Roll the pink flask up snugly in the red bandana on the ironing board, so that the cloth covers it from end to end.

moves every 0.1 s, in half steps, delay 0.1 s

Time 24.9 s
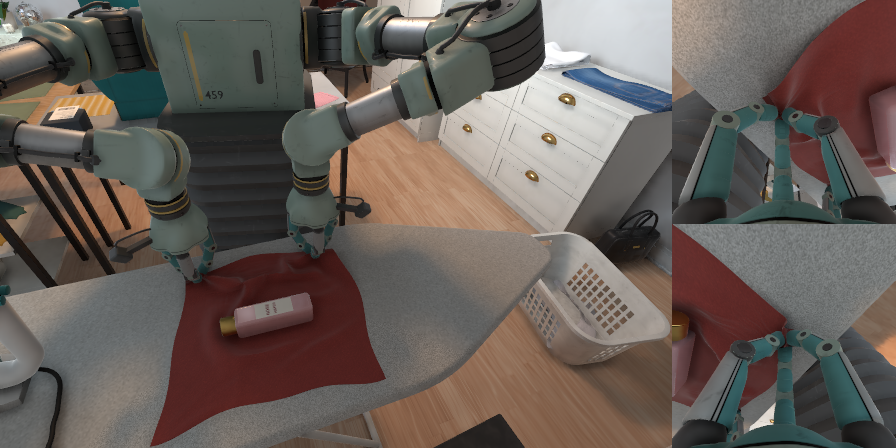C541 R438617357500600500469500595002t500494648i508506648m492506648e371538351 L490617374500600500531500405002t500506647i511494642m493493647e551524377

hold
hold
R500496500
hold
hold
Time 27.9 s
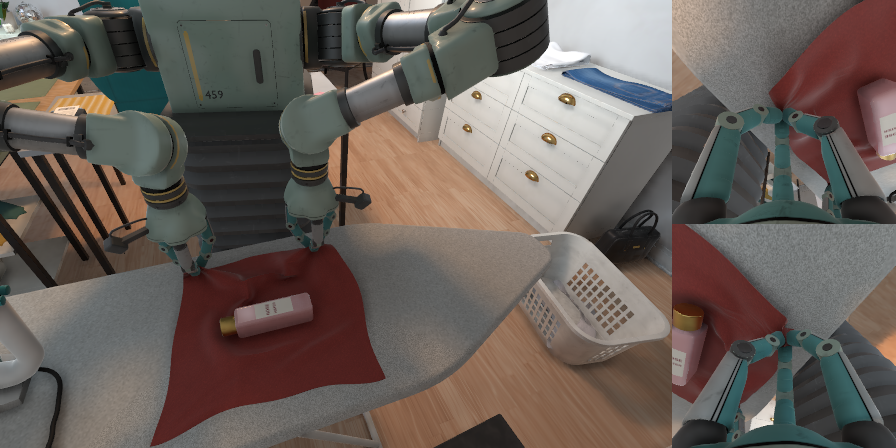C541 R438614357500600500469500595002t500494648i508506648m492506648e371536351 L490614373500600500531500405002t500506647i510495642m493493647e551522378

R516446456 L515446454
R522428434 L522430434
R530430410 L530430408
R535444393 L535446393
R538474384 L538472384
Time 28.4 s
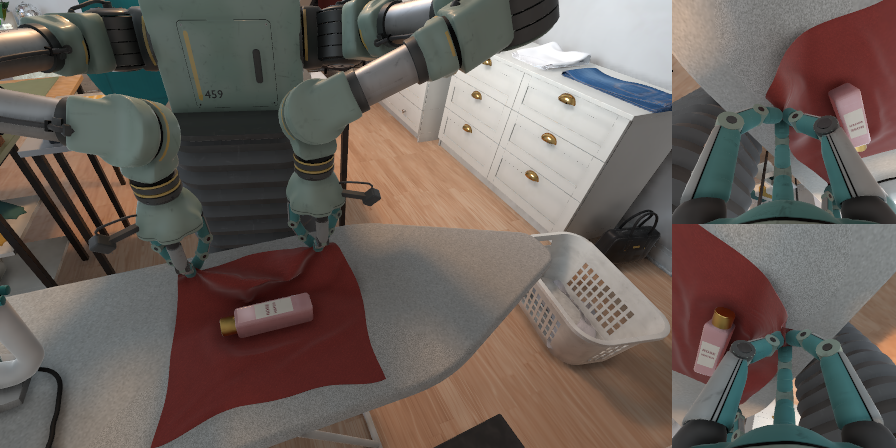C541 R442603346500600501469499595002t500494648i508506648m492506648e375529351 L494604362500600500531500405002t500506647i510495642m493493647e554514382

R539498381 L539498381
R535524389 L537524388
R532544396 L534544398
R529558410 L530558410
R525564424 L525564424
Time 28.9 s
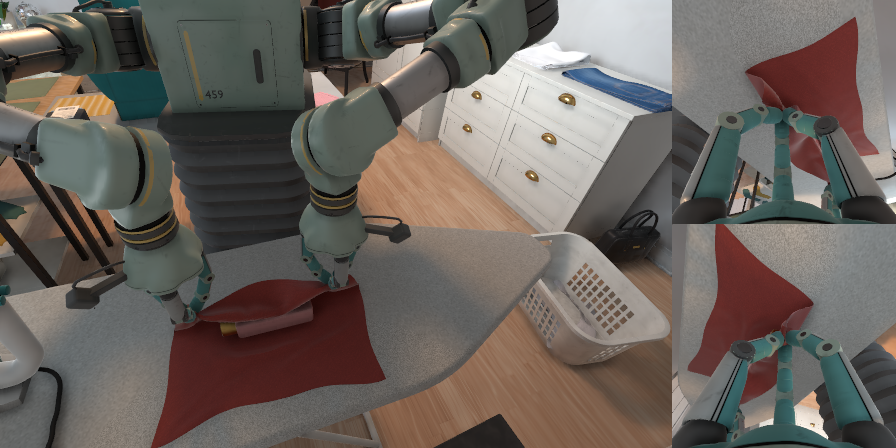C541 R450605323500600501469499595002t500494648i508506648m492506648e387533348 L501606339500600501531500405002t500506647i510495642m493493647e551519379

R516566456 L513566455
R507562485 L501562485e483542478
R499554509 L492554507
R496544518i484490490 L488542515i497501499
R496530518t500508495i490493493m510493493 L490530514t500494496i499500501m510509493
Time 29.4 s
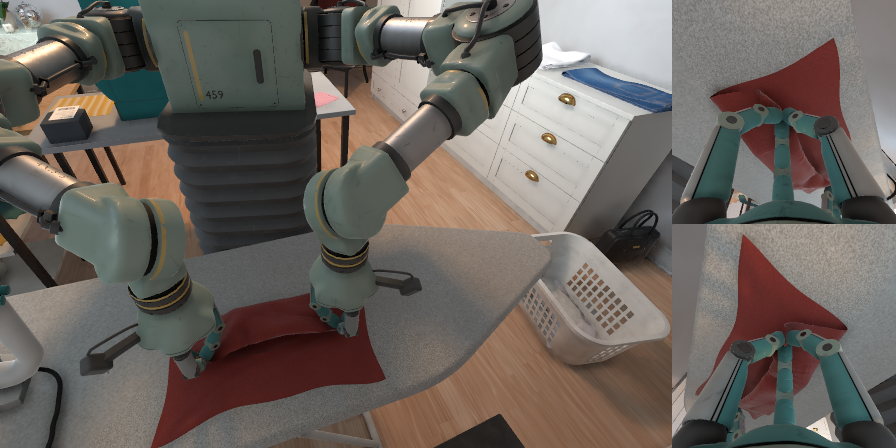C541 R453618316500600501468499595002t500494648i508506648m492506648e392541348 L503618332500600500531500405002t500506647i510495642m493493647e549527375

Rt500496498i500499497m500499497 Lt500505498i503498503m499502497
Rt500488499i507503499m492503499 Lt500512500i506496504m491498499
R499500503t500487500i509504500m491504500 Lt500512500i506496503m490497500
Rt500491500m492504500 Lt500509501m489495501
Rt500497500i504502500m497502500 Lt500503500i502499501m492496501
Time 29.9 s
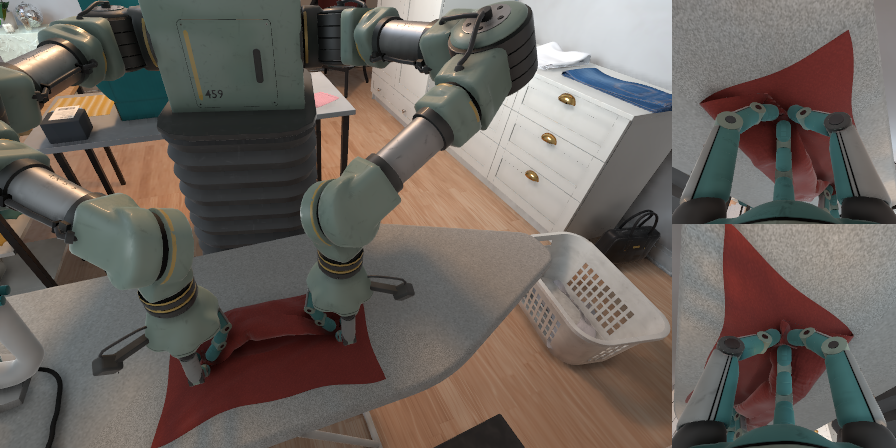C541 R452621317500600500469500595015t500484647i513508646m487508646e391542348 L502621333500600500531500405015t500516646i515491646m488493646e549528374

Ri501501500 Lm494497501
hold
Lm498498501
Lm500499500
Lm501499500
R499490503t500499500i501501500m498501500 L499488503t500502500i502499500m499498500
R500476500 L500472500m499498500
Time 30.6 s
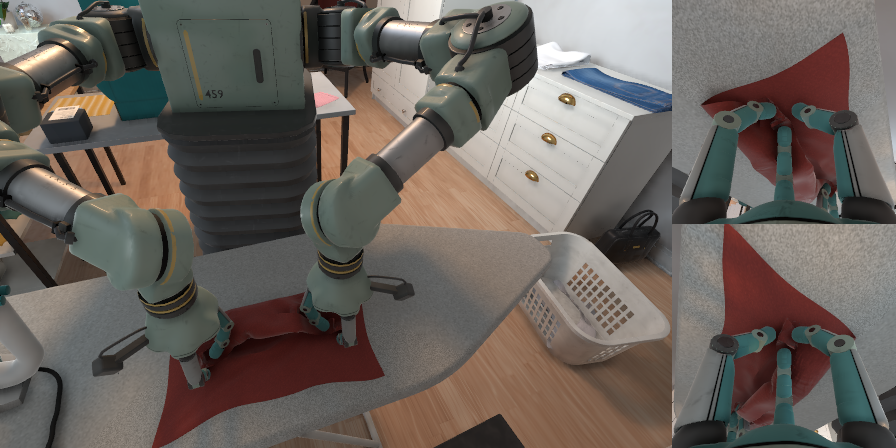C541 R452621317500600500469500595023t500480647i517510646m484510646e391542348 L502622333500600500531500405024t500519646i517490647m480489647e549528374

R499452498t500492500i507504500m493504500 L497446497t500509500i508496500m492495500
R499426496t500484500i514508500m486508500 L490418497t500516500i514492500m485491500
R486412509t500477500i520511500m480511500 L465414504t500523500i520489500m482490500
R466414536t500475500i523513500m477513500 L427436521t500519500i518490500m485491500
R443428566t500474500i524514500m476514500 L391466534
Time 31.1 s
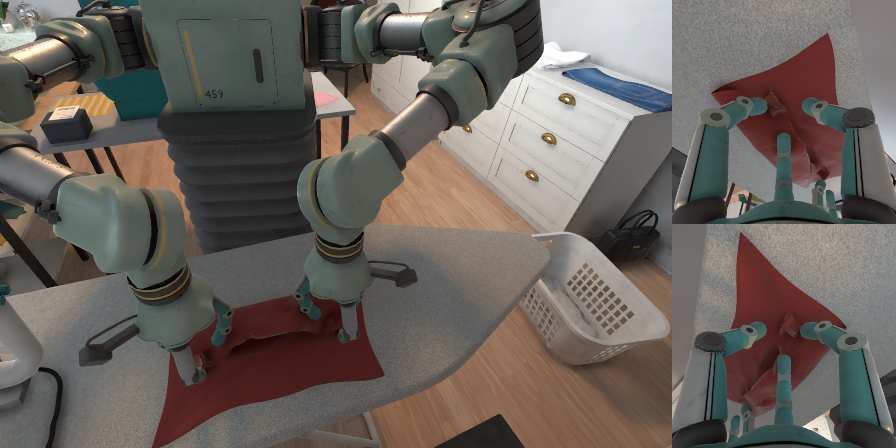C541 R452610317500600500469500595061t500460647i533519647m467519647e389534348 L500610333500600500531500405063t500540647i533481647m465480647e547521375

R426442587t500481500i518511500m482510500 L369488544
R417454597 L377498543m498499500
R416458602 L401500537t500501500i501499500
R417460603 L437500526
R419460603 L467498514
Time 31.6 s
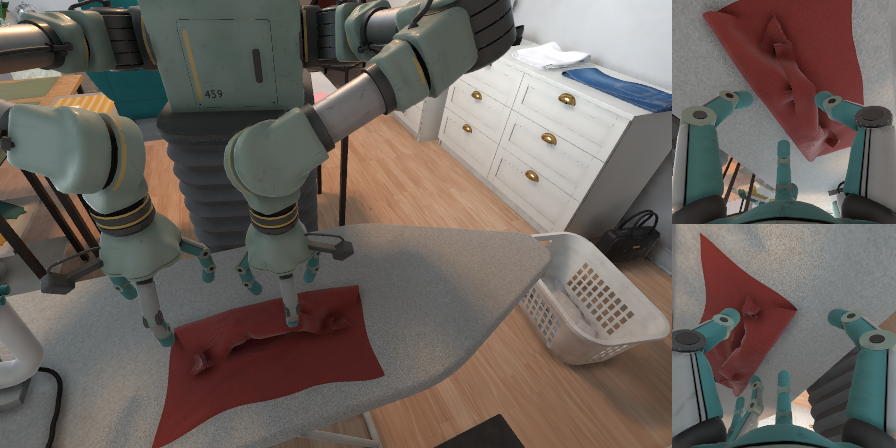C541 R438600334500600500469500595109t500437647i554532647m446531647e369526352 L478608340501600500531500405079t500548647i541476647m459476647e534520369

R421462602
R422462599 L497498503
R430468588
R445474570
R464482546
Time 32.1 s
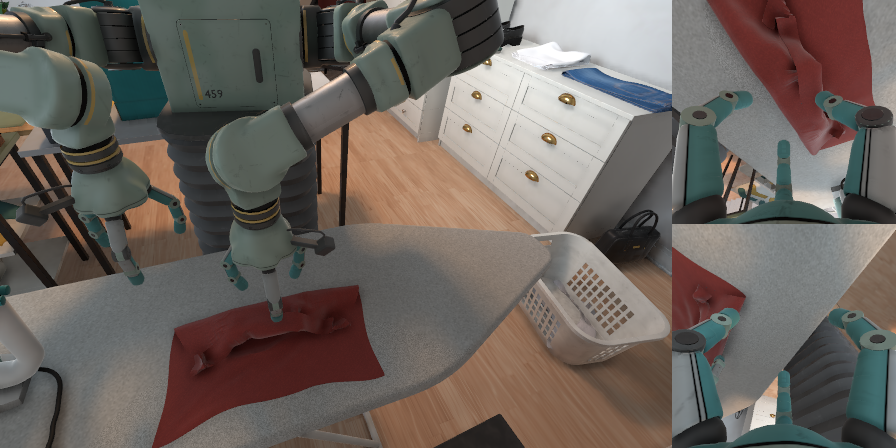C541 R424594351500600500469500595109t500437647i554532647m446531647e355522359 L475608341500600500531500405080t500548647i542476647m459476647e533520369

R482490526
hold
hold
hold
hold
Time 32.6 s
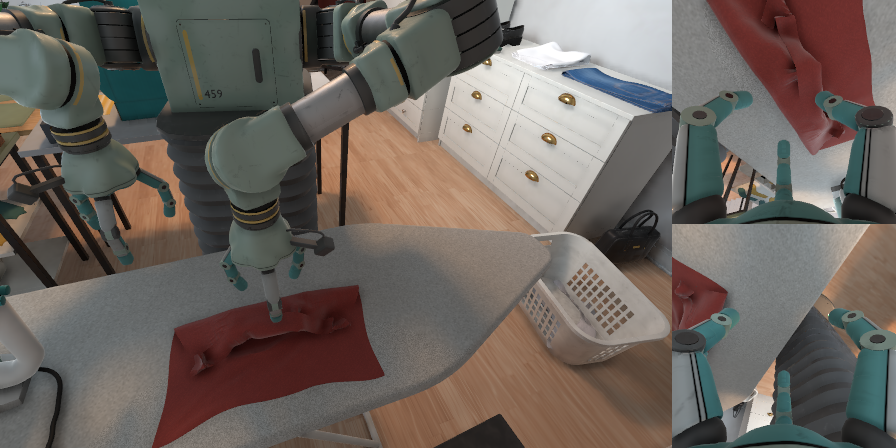C541 R419592357500600500469500595109t500437647i554532647m446531647e350522361 L475608341500600500531500405080t500548647i542476647m459476647e533520369

hold
hold
hold
R503496503
hold
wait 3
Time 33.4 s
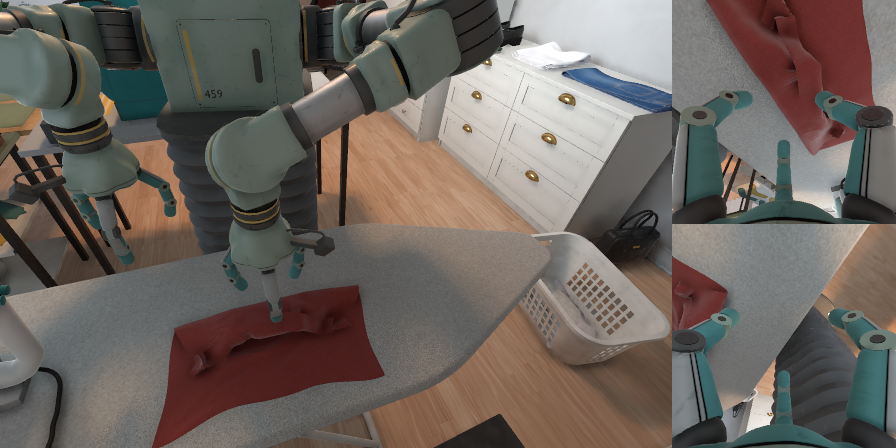C541 R419592357500600500469500595109t500437647i554532647m446531647e350521361 L475608341500600500531500405080t500548647i542476647m459476647e533520369

R501498502 L503508501
L503520501
L503538501e493524492
L501548502t500496500i496502500m504502500
L501548504t500488500i490506500m510506500
L501540502t500488500i490506500m510506500
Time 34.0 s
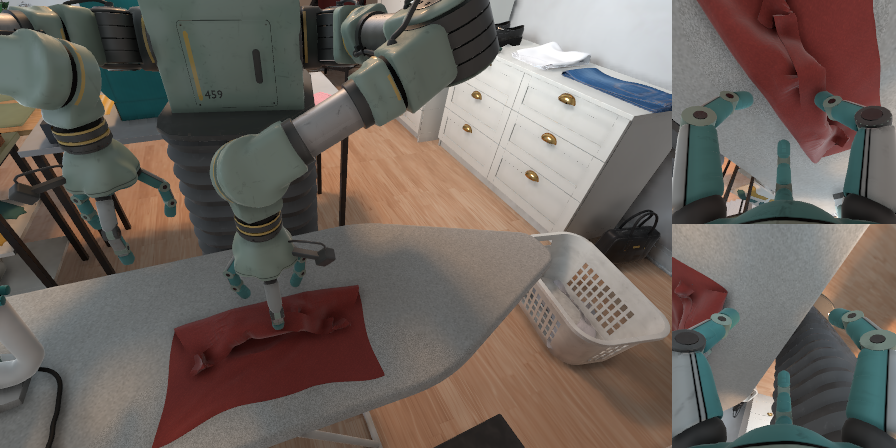C541 R419592357500600500469500595109t500437647i554532647m446531647e350522361 L476615340500600500531500405071t500543647i538478647m462478647e532524367

L503526501t500489500i490506500m510506500
Lt500496499i495503499m505503499
Lt500492498i491505497m509506497
L501500502t500490498i490507497m510506497
L501498502t500490498
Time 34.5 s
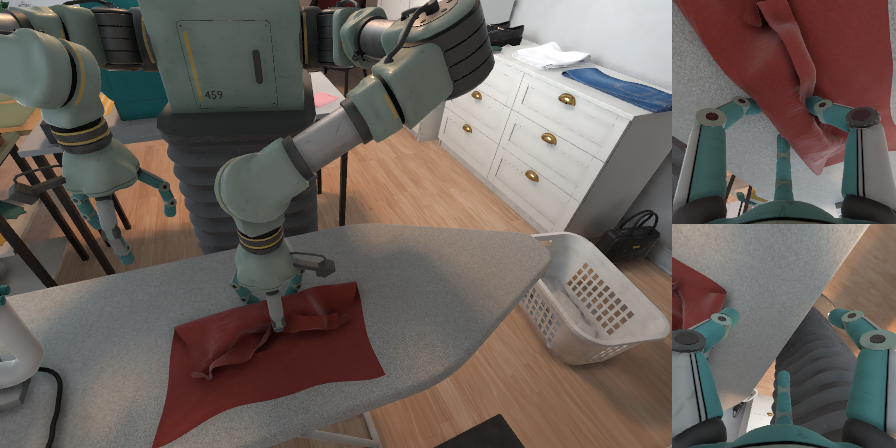C541 R419592357500600500469500595109t500437647i554532647m446531647e350522361 L476618340500600500531500405049t500536647i526483645m474483645e532526367

L500498504i494506498
L495498521t500489497i495506498m505506498
L487498541
L477498577
L467498606
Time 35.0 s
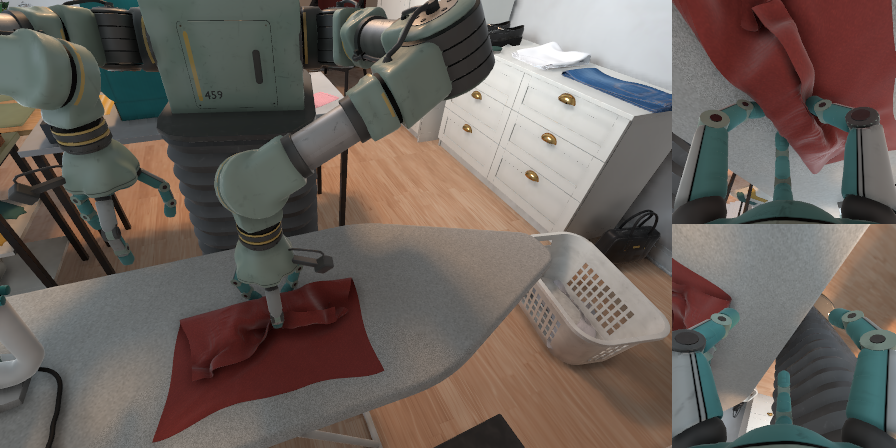C541 R419592356500600500469500595109t500437647i554532647m446531647e350522361 L474618344500600499531499405046t500536647i523483645m477484645e532526367

L460498628
L458498633
L464498616
L473498589504500500500e478504491
L486496548517500506500e499512498
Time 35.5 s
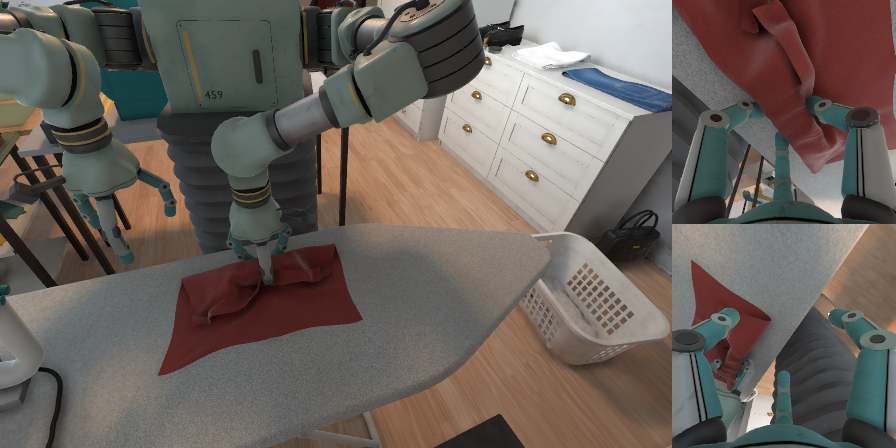C541 R419592357500600500469500595109t500437647i554532647m446531647e350522361 L467618366501600499531499405046t500536647i523483645m477483645e529525366

L497492516532500512500
L504490492544500516500
L507488485551500517500
L508490482552500519500
L508492480552500519500
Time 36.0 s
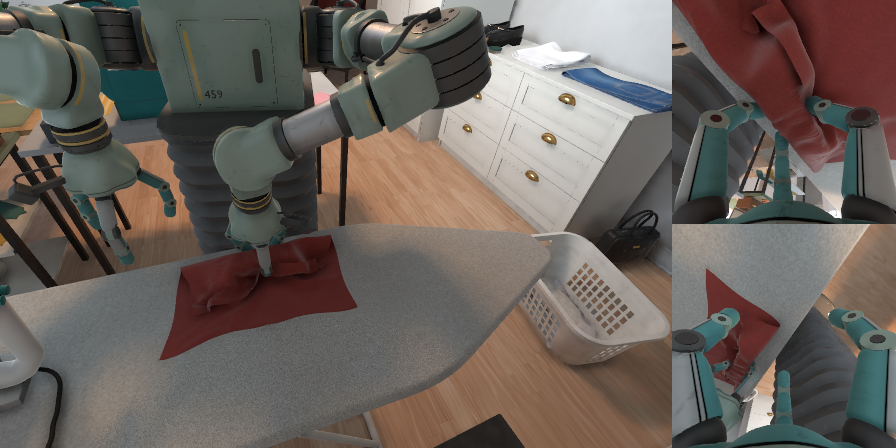C541 R419592357500600500469500595109t500437647i554532647m446531647e350522361 L467617368494597522530523407046t500536647i522483645m477483645e532529366

L508494480552500519500
L508496480554500518500
L508498480554500518500
L506500481551500517500
L508502480543500514500t500493498i500504499m500504499
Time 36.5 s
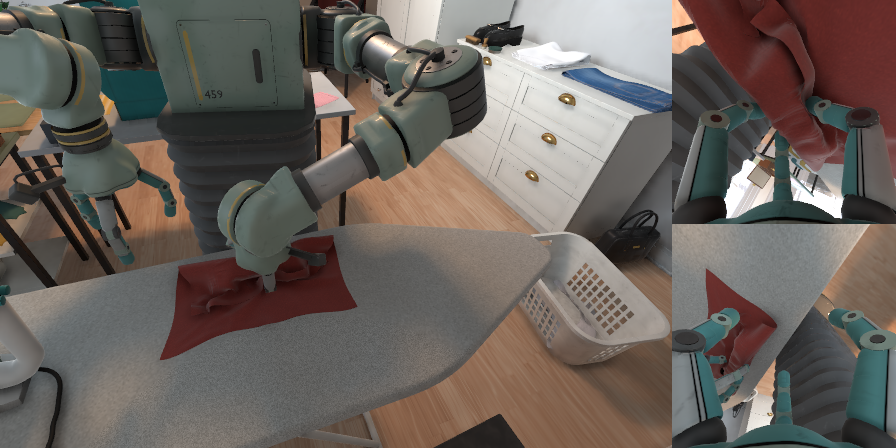C541 R419592357500600500469500595109t500437647i554532647m446531647e350522361 L468616364481580557525560424046t500536647i522483645m477483645e533541366

L508502480534500511500t500498500i505501501m495501501
L509498478520500508500t500509500i516494501m483494501
L510494475508500504500t500513500i520493501m481493501
L510486471491500499500t500512500i516494501m484493501
L512480470478500493500t500505500i507497500m493497500
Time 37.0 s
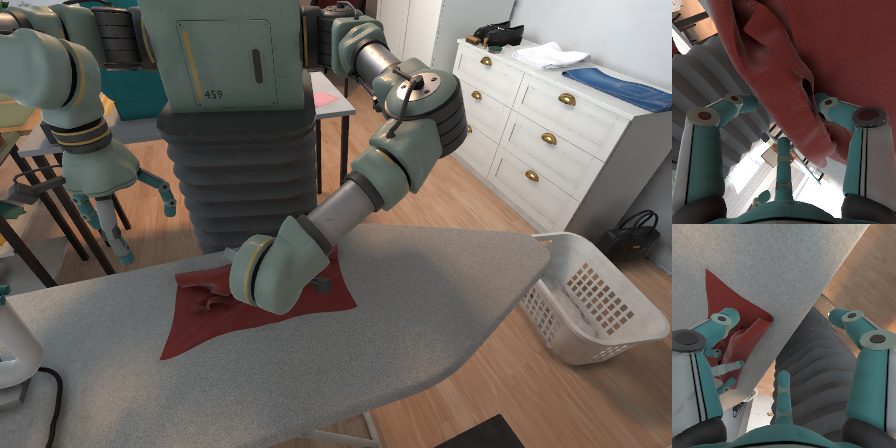C541 R419592357500600500469500595109t500437647i554532647m446531647e350522361 L469615359477570568522572434077t500546647i541477646m459477647e529545364

L510470475465500487500t500503500i501499500m499499500
L507464485458500486500t500500499
L502464499453500483500t500499500
L499468509451500484500t500499500
L494478519449500485500
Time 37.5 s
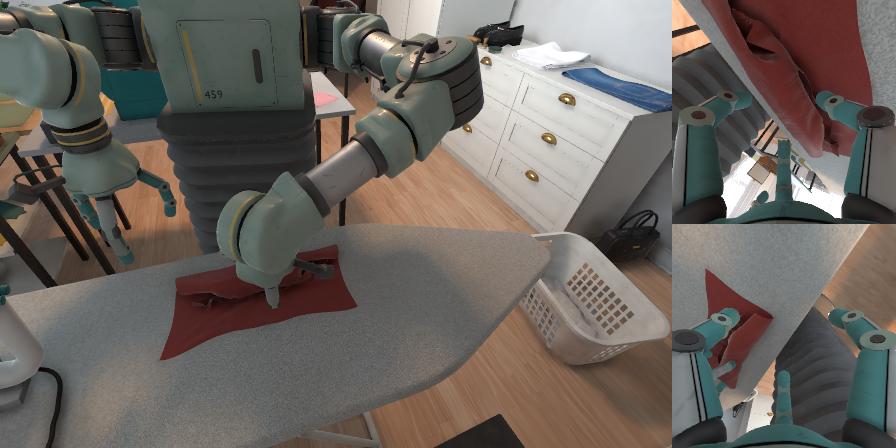C541 R419592357500600500469500595109t500437647i554532647m446531647e350522361 L471610356485587547527549418080t500548646i542475646m458476647e533533366

L493484526448500485500
L492492531447500483500
L491494533449500483500
L491496533451500484500
L490496529456500484500
